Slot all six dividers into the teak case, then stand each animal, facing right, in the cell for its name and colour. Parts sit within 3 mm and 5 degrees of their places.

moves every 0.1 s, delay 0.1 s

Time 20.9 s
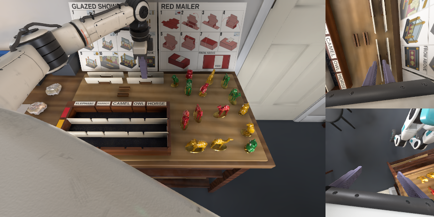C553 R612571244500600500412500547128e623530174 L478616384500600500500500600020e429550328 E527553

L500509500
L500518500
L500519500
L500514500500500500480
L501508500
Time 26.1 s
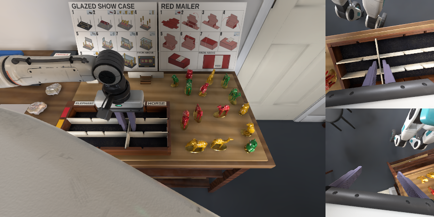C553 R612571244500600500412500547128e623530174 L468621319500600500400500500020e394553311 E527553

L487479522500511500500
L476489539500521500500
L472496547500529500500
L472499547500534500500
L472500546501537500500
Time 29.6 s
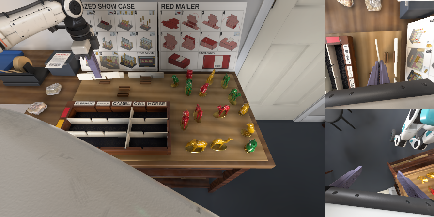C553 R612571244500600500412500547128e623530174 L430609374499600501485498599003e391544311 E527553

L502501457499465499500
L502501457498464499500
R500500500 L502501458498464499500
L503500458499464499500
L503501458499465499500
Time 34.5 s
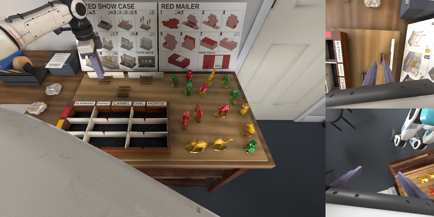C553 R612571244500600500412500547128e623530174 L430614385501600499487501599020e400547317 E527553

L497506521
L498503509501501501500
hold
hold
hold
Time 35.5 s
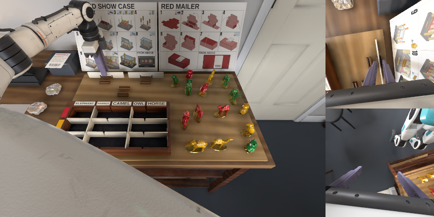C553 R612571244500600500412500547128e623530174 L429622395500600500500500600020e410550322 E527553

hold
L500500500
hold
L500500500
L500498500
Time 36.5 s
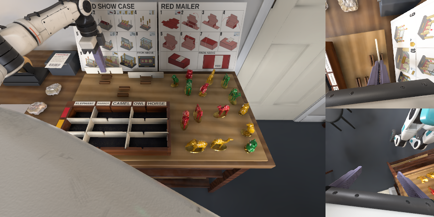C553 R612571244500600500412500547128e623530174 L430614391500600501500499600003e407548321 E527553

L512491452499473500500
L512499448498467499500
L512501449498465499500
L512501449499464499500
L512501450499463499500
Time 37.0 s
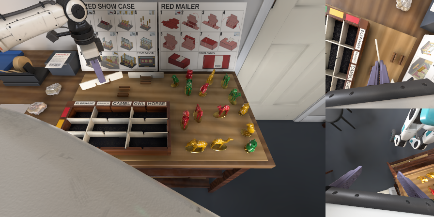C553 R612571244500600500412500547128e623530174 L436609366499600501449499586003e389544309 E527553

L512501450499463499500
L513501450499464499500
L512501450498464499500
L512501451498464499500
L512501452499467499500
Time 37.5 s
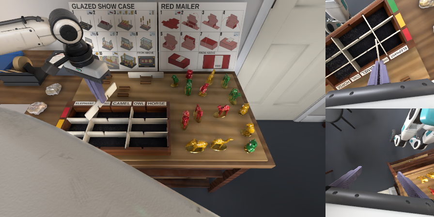C553 R612571244500600500412500547128e623530174 L443609339500600501406499534003e380538299 E527553

L512502454499472499500
L509505463499483499500
L506507476499493500500
L503506488
hold
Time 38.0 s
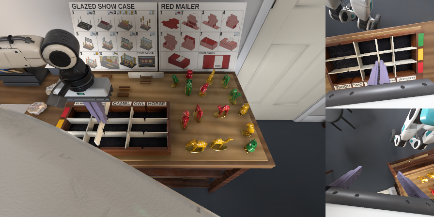C553 R612571244500600500412500547128e623530174 L447611320500600501400500500003e377536295 E527553

hold
hold
L500501501
L500503501
L500506500
L500508500
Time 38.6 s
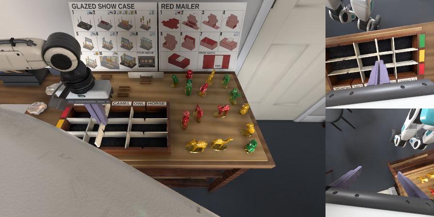C553 R612571244500600500412500547128e623530174 L447613320500600500400500500003e377536295 E527553

L500511500
L500515500
L500518500
L500517500
L500510500
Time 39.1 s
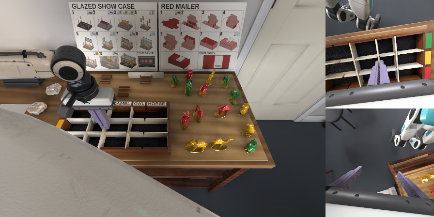C553 R612571244500600500412500547128e623530174 L447621319500600500400500500003e377538296 E527553

hold
hold
L500501500500500500517
hold
hold
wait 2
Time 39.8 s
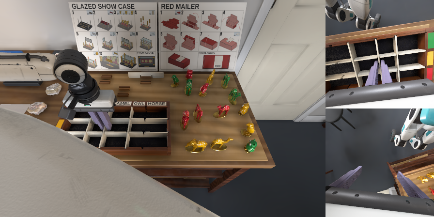C553 R612571244500600500412500547128e623530174 L447622320500600500400500500020e378538296 E527553

hold
L500498500
L500489500
L501480503500501500500
L508481520500507500500
L515487538500515500500
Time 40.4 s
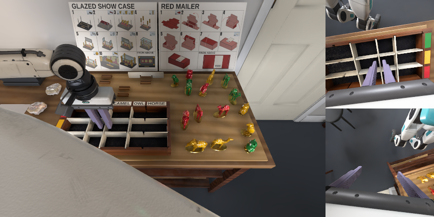C553 R612571244500600500412500547128e623530174 L447617320500600500400500501020e378537296 E527553

L520494546500524500500e524515529
L520498547500530500500e527513529
L519499548501532500500e529514527
L519500547501533500500
L519500548501533500500
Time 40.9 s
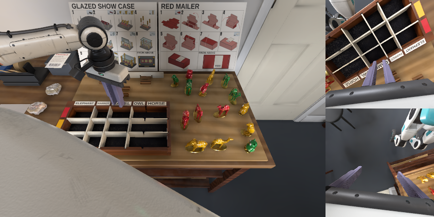C553 R612571244500600500412500547128e623530174 L457614344500600499411500545020e390545310 E527553

L519500548501533500500
L519501548501533500500
L519501547501533500500
L519501548502533500500
L519500548502533500500
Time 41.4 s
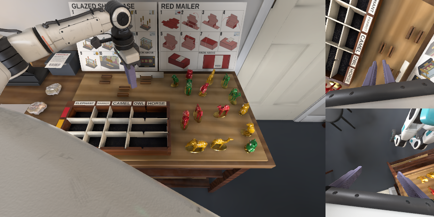C553 R612571244500600500412500547128e623530174 L468614369500600498454502589020e410550322 E527553

L518501546502529500500
L516503542502523500500
L512505532502514500500
L508506522
L504505512501501500500
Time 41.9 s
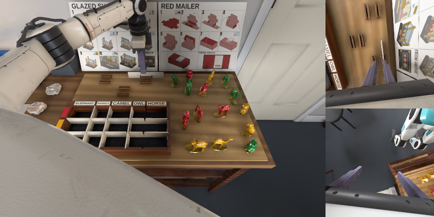C553 R612571244500600500412500547128e623530174 L477614391500600499500501600020e435548330 E527553

hold
hold
L499501500
hold
hold
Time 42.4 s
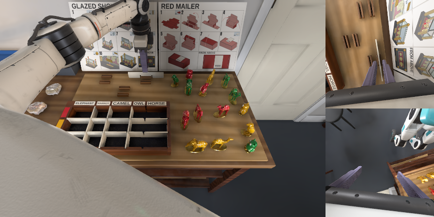C553 R612571244500600500412500547128e623530174 L478616394500600500501500600020e440547330 E527553

L500509500
L501518499
L501519499
L500515500500500500480
L500508500
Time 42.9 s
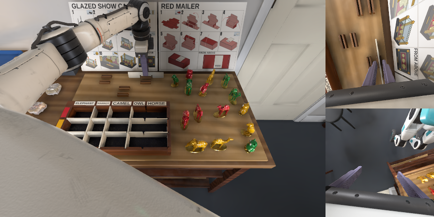C553 R612571244500600500412500547128e623530174 L478622394500600500500500600020e440550329 E527553

hold
hold
L499498500
L500490500
L500480499
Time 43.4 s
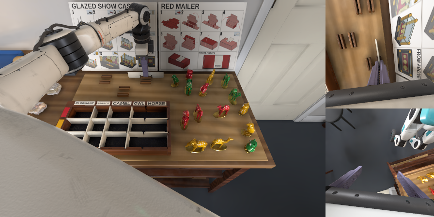C553 R612571244500600500412500547128e623530174 L478623394500600500500500600003e441551329 E527553

L501470489500499500500e481487501
L502466477500496500500
L501477462500485500500
L502491452499473500500
L502499449498467500500
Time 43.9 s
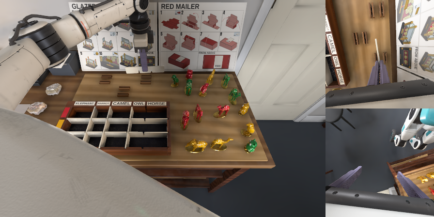C553 R612571244500600500412500547128e623530174 L479610385500600501490499599003e428547329 E527553

L502500450498465500500
L503501450499464500500
L503501450499464499500e480502492
L502501450499464499500e482502492
L502500451498464500500
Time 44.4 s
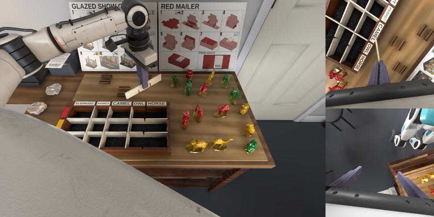C553 R612571244500600500412500547128e623530174 L480609358500600502432499573003e413550324 E527553

L503501450498464500500
L503501450499464499500
L503501452499467499500
L503502454499472500500
L502505464499483500500
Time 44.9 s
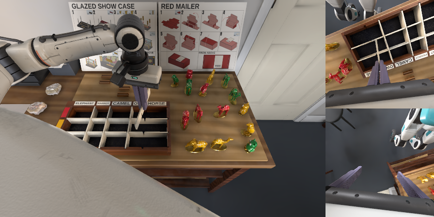C553 R612571244500600500412500547128e623530174 L481609331500600501401500516003e407553320 E527553

L502507476499493500500
L501506487
hold
hold
hold
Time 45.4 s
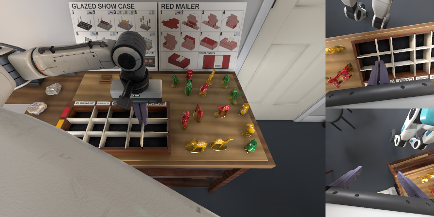C553 R612571244500600500412500547128e623530174 L482612319500600500400500500003e408556320 E527553

hold
L500501500
L500503500
L500506500
L500509500
L500512500
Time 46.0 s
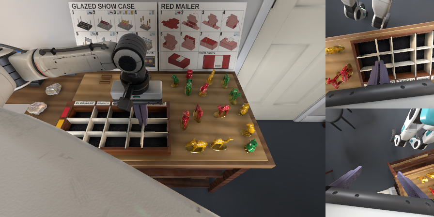C553 R612571244500600500412500547128e623530174 L482614319500600500400500500003e408556319 E527553

L500515500
L500517500
L500517500
L500510500
hold
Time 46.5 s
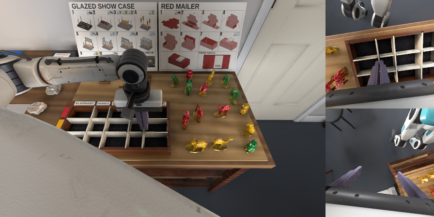C553 R612571244500600500412500547128e623530174 L482622319500600500400500500004e407559318 E527553

hold
L500502500500500500517
hold
hold
hold
hold
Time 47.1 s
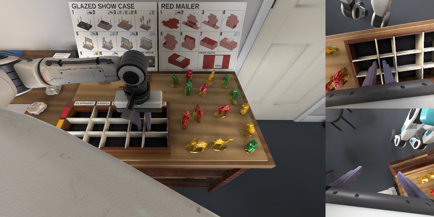C553 R612571244500600500412500547128e623530174 L482622319500600500400500500020e407560318 E527553

hold
L500493500
L500481500e500490504
L505469499500501500500
L513461497500503500500
L524467494500511500500
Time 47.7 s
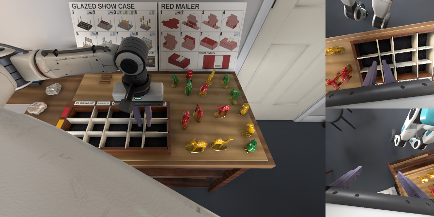C553 R612571244500600500412500547128e623530174 L483612319500600500400500502020e408556320 E527553

L535483491500523500500e539494517
L541496490499532501517e544492517
L542500490500535500500e544493513
L542501490500535500500e544499508
L541500491500535500500e544500505
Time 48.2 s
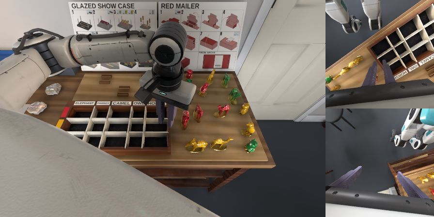C553 R612571244500600500412500547128e623530174 L503605314500600500413500550032e429552328 E527553

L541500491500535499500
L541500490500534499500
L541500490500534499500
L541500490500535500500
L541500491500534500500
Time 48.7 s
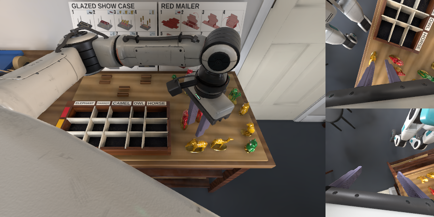C553 R612571244500600500412500547128e623530174 L526606308499600500462500593037e453552328 E527553

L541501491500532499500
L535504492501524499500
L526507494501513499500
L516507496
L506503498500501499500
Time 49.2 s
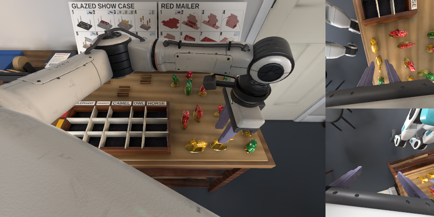C553 R612571244500600500412500547128e623530174 L544608304499600500505500600037e472550324 E527553

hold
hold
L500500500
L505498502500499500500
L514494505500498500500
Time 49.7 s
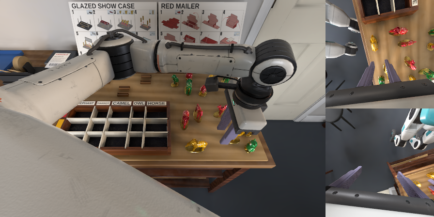C553 R612571244500600500412500547128e623530174 L545608304500600500505500600037e473550323 E527553

L526492509500495500500
L537496513500492500500
L537502513500493500500
L528507510500495499500
L516507506501497499500
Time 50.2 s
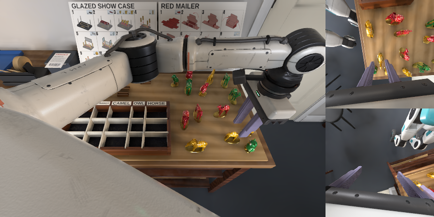C553 R612571244500600500412500547128e623530174 L561607309499600499495501600037e486547317 E527553

hold
hold
hold
L494496500500504500500
L488492500500508500500e489495509
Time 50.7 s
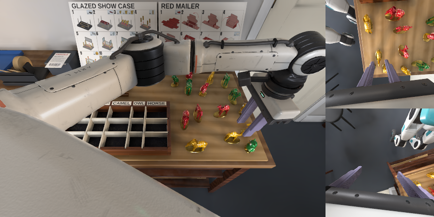C553 R612571244500600500412500547128e623530174 L563608310500600500494500600037e489547314 E527553

L487498500500509500500e487497509
L489506500500508500500
L494507499500505500500
hold
hold
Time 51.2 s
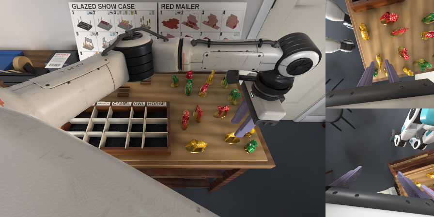C553 R612571244500600500412500547128e623530174 L558608310500600501507499600037e484547318 E527553

hold
L500512500
L500524500
L500525500
L500518500500500500463
L500510500
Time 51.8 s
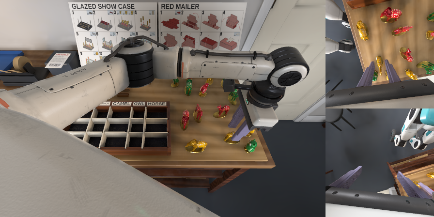C553 R612571244500600500412500547128e623530174 L558616310500600500507500600037e483551317 E527553

hold
hold
hold
hold
L500498500
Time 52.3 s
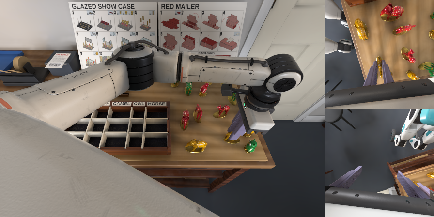C553 R612571244500600500412500547128e623530174 L558619310500600501506499600016e483553317 E527553

L500488500
L500475500
L498459500
L493451501
L473462502e479484515
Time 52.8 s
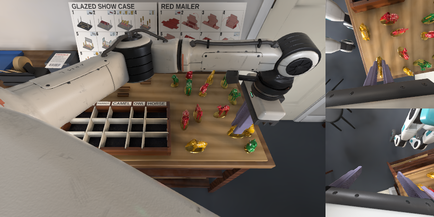C553 R612571244500600500412500547128e623530174 L557605310500600501507499600016e483548318 E527553

L452479504e459493522
L441492506499499500500e445493524
L439498506e442491520
L439501505499499502500
L439501504499499502500
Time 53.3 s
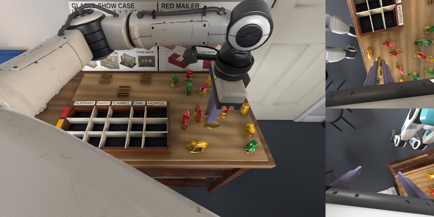C553 R612571243500600500412500547128e623530174 L530596313501600501506499600016e461541329 E527553

L438501505499498501500
L438501505
L438502504
L438501505500499501500
L438501505
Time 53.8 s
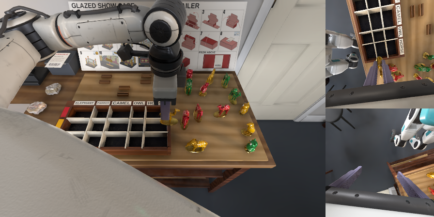C553 R612571244500600500412500547128e623530174 L497596316501600501503499600016e427542329 E527553

L438501505499499501500e438491473
Re500496499 L438501505499498501500e438489466
L440502505
L447511504
L457519503
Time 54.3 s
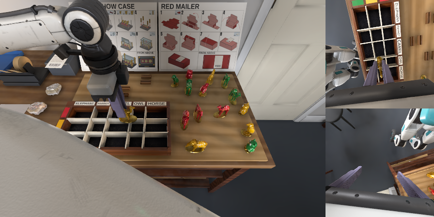C553 R612571244500600500412500547128e623530174 L464598319501600500501500600016e392539313 E527553

L475522502
L492520501
L499512500
L501504500
hold
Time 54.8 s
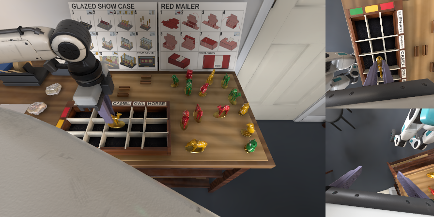C553 R612571244500600500412500547128e623530174 L455607319500600500501500600016e382538302 E527553

hold
L500508500500499500500
L500516499500498500500
L500519499500498500500
L500518500
L500514501
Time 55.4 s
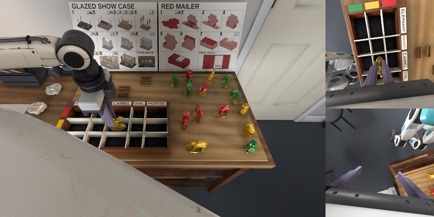C553 R612571244500600500412500547128e623530174 L455612319500600500499500600016e382539302 E527553

L500509500500500500510
L500504500500500500509
L500501500
hold
hold
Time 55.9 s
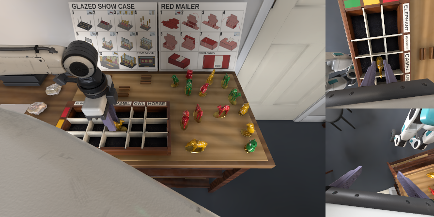C553 R612571244500600500412500547128e623530174 L455617319500600500499500600025e382540303 E527553

hold
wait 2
L500488500
L503477499
L516474496
L532478493500500500520
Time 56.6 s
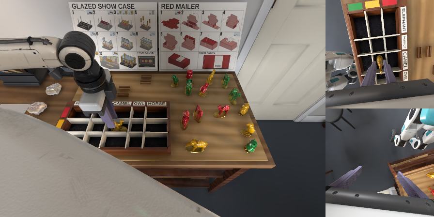C553 R612571244500600500412500547128e623530174 L456610319500600500498500600025e382539303 E527553

L546487490
L554496488
L557500487
L557500487e563511531
L557500487e564508524
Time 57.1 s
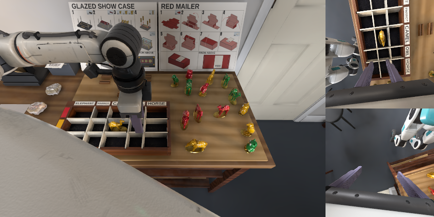C553 R612571244500600500412500547128e623530174 L483606313500600500498500600045e406546321 E527553

L557500487500501499500e563507517
L556500487e562505511
L556500487e559503506
L555501487
L550502488
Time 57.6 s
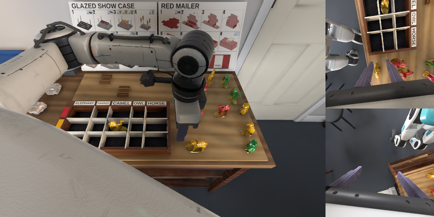C553 R612571244500600500412500547128e623530174 L514605306499600500499500600045e441549330 E527553

L537505492500501499500
L523507496
L510506498
hold
hold
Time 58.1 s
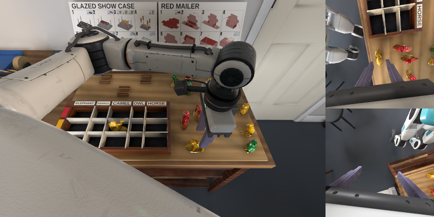C553 R612571244500600500412500547128e623530174 L528608302500600500500500600045e459551327 E527553

hold
L499512500
L499524499500501500500
L499525499
L500519500500500500460
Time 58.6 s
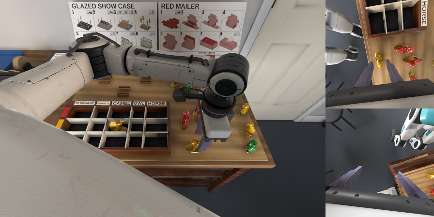C553 R612571244500600500412500547128e623530174 L528615302500600500501500600045e458554327 E527553

L499511500500500500460
L499504500500500500460
L500500500
L500499500500500500467
hold
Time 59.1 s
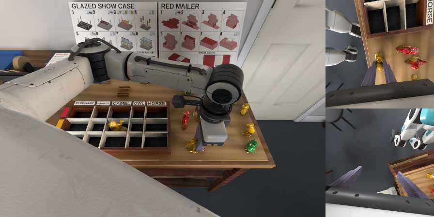C553 R612571244500600500412500547128e623530174 L528619302500600500501500600024e457556326 E527553

L500497500
L500487500
L500474500
L497458500e500476506
L491449501500497500500e496463508
